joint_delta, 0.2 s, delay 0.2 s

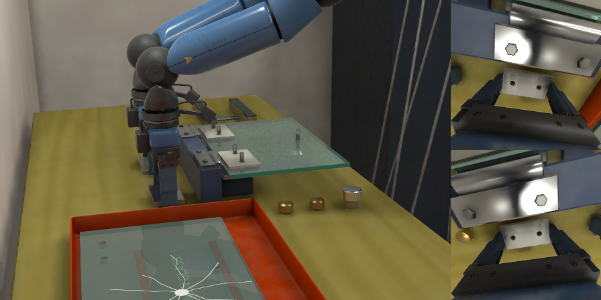R joints -14 37 33 0 -70 14, 597 -90 13, 0 0 -100, 0 100 0, 90. L joints -14 37 32 0 -70 14, 598 89 13, 0 0 -100, 0 100 0, 89. Torso joints 845. Base. Camera 747 1277 454, -21 -93 -30, -97 23 -3

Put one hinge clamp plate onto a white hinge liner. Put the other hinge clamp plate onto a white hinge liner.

R500470589500443500486 L500471586500444500486 B500500500
